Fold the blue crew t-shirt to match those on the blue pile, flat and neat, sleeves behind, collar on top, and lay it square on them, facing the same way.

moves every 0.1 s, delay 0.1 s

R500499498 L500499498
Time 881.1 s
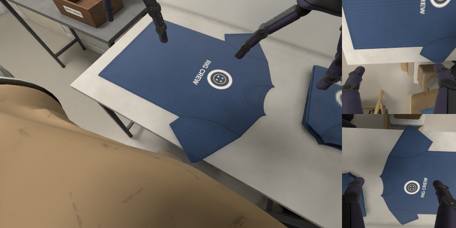C564 R549547297500600500413500550126t500426646i500574647e574479248 L479549329500600500587500450126t500575646i500426647e426479317 E530564

E491499
E468497
E436493
E402489
E375486
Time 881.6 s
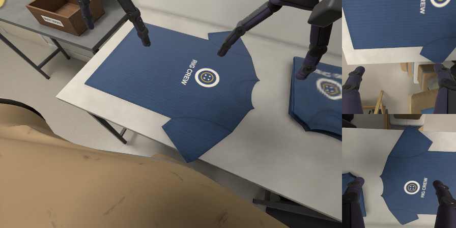C563 R539548303500600499407500536126t500426646i500574647e571479259 L465549324500600500593500464126t500575646i500426647e414479305 E521563

E358485
L501498499 E356485
E367486
E392488
E425492
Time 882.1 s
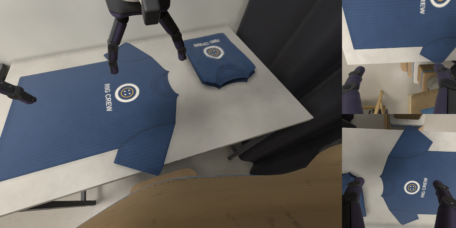C559 R483549311500600499406500466126t500426646i500574647e536481298 L413550278500600500594500534126t500575646i500426647e388481230 E480559

hold
hold
hold
R502499500
hold
hold
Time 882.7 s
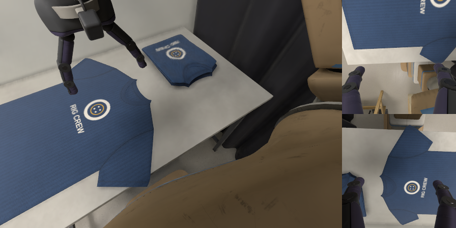C558 R468549305500600499415500448126t500426646i500574647e523481303 L406551259500600500585500552126t500575646i500426647e391481207 E468557

hold
B501503500
B503513500
B506527500
B509540499
B511550499
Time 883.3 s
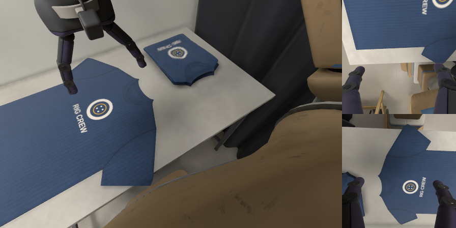C558 R468549305500600499415499448126t500426646i500574647e519481302 L406550259500600500585500552126t500575646i500426647e387481206 E468557

B512556499
B513559499
B513559499
B511552499
B509544500
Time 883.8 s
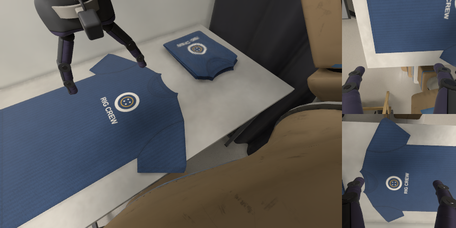C558 R468549306500600499415500448126t500426646i500574647e523481303 L406551259500600500585500552126t500575646i500426647e391481207 E468557

B507532500
B504518500
hold
hold
hold
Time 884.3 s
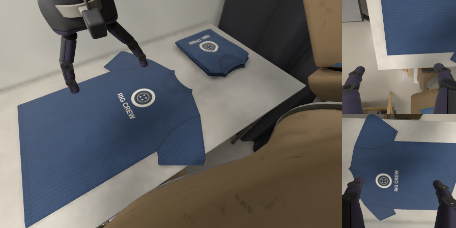C558 R469549306500600499415500448126t500426646i500574647e525481304 L407551260500600500585500552126t500575646i500426647e392481208 E468557

hold
hold
hold
hold
hold
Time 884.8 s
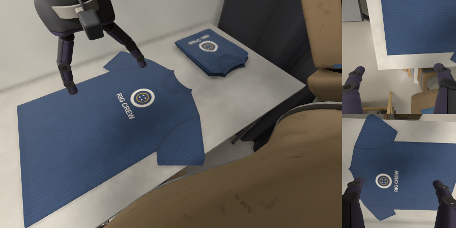C558 R468549306500600499415500448126t500426646i500574647e523481303 L406551259500600500585500552126t500575646i500426647e391481207 E468557

hold
hold
L501498499
R502493499e499495499 L502493499e501495502
R502485499e499487499 L502485500e501487502
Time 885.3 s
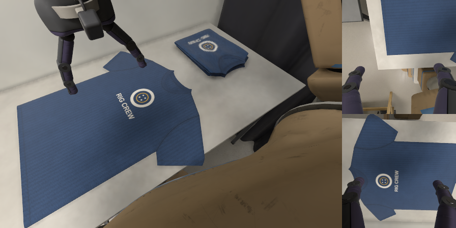C558 R468549305500600499415500448126t500426646i500574647e523481303 L406551259500600500585500552126t500575646i500426647e391481207 E468557

R502478499e499480498 L502478500e501480501
R502476500e498478497 L502475499e502477501
R502477500e498479498 L502476499e501478502
R502482499e498483501 L502482500e499482502
R501490499e498491502 L501491500e499490502
